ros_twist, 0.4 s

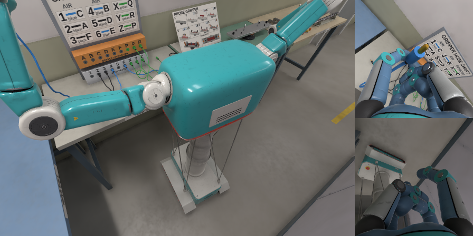R 164 -595 938, -29 -1 -96, -94 17 28, 0, tips 0 18 95, 15 0 123, 0 -16 67, -15 0 123. L 241 588 1425, 88 23 -43, 41 13 90, 0, tips 0 -18 95, 15 0 124, 0 16 67, 2 0 115. Base. Camera -427 401 1597, 55 -29 -78, -45 -89 1

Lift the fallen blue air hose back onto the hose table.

right_twist: {linear: {x: 0.000, y: 0.000, z: 0.000}, angular: {x: 0.00, y: 0.00, z: 0.00}}
right_gripper: {position: 0.000}
right_thumb: {thumb_x: 0.000, thumb_y: 0.000, thumb_z: 0.000}
right_index: {index_x: 0.000, index_y: 0.000, index_z: 0.000}
right_middle: {middle_x: 0.000, middle_y: 0.000, middle_z: 0.000}
right_ring: {ring_x: 0.000, ring_y: 0.000, ring_z: 0.000}
left_twist: {linear: {x: 0.028, y: 0.042, z: -0.007}, angular: {x: 0.00, y: -0.04, z: -0.13}}
left_gripper: {position: 0.000}
left_thumb: {thumb_x: 0.000, thumb_y: 0.000, thumb_z: 0.000}
left_index: {index_x: 0.000, index_y: 0.000, index_z: 0.000}
left_middle: {middle_x: 0.000, middle_y: 0.000, middle_z: 0.000}
left_ring: {ring_x: 0.000, ring_y: 0.000, ring_z: 0.000}
cmd_vel: {linear: {x: 0.000, y: 0.000}, angular: {z: 0.000}}
